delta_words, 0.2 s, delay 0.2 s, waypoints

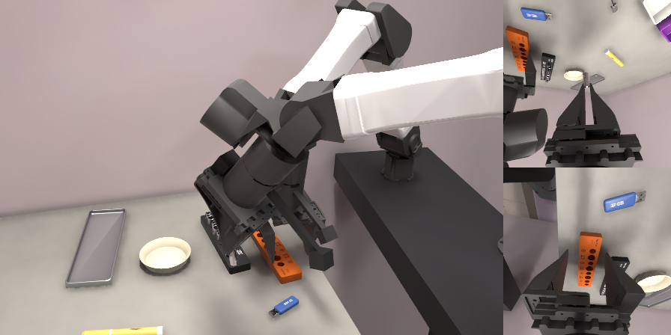R 68 541 709, -6 98 17, -94 0 -35, 66. L -28 421 566, -49 80 34, -59 -1 -81, 10. Camera 589, 0 46 89, 100 0 0

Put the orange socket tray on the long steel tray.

R left 1 down 21 near 3 tipaway 0 L right 1 up 1 near 6 tipnear 1 ccw 1 close 10
